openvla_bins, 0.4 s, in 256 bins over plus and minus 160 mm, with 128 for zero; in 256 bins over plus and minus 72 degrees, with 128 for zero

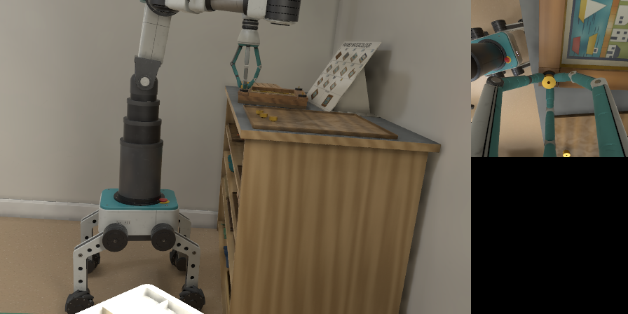R 34 -268 1754, -9 97 23, 84 20 -50, 18, tips 0 -17 199, 13 7 199, -12 8 199. Base. Camera 1016, 8 -97 -23

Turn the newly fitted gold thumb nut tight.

127 128 128 120 216 149 5 128 128 128 128 128 128 128 128 128 128 128 128
